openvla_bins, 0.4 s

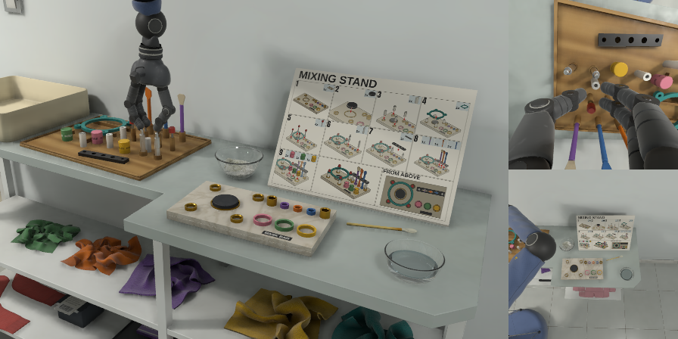R -283 -127 1349, -9 90 42, -91 -25 33, 22, tips 0 -23 177, 15 22 178, -15 21 178. Base. Camera 518, 3 -92 -40

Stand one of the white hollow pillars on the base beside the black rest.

125 147 131 128 128 128 36 128 128 128 128 128 128 128 128 128 128 128 128
